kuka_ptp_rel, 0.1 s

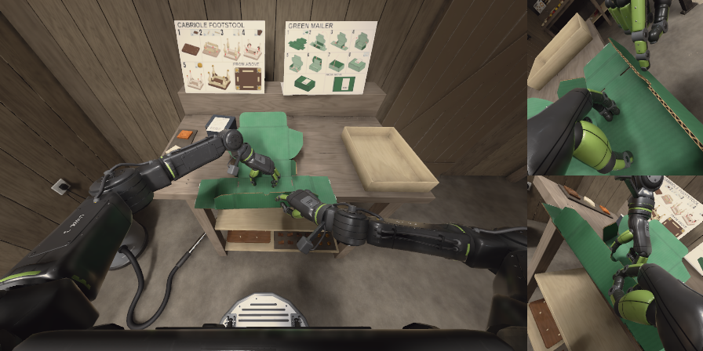R joints 50 55 -83 135 10 -54 63, 389 -88 896, 25 16 -96, 80 52 29, 0, tips 32 78 94, 28 104 124, 5 41 64, -10 38 59, -22 37 55. L joints 69 19 -77 69 97 -61 -51, 525 -2 877, 2 0 -100, 2 100 0, 57, tips 16 -12 125, 24 -84 125, 6 -82 125, -10 -40 66, -22 -39 59. Torso joints 442. Base. Head 0 49. Camera 100 -1 1408, 66 0 -75, 0 -100 0

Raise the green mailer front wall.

R: PTP_REL {A1 -1.94, A2 0.72, A3 -0.28, A4 1.90, A5 -2.49, A6 -0.98, A7 0.76}
R: SET_index({index_x 0.2, index_y 2.8, index_z -1.2})
L: GRIP(57.2)
L: SET_index({index_x -0.3, index_y 2.0, index_z 0.2})
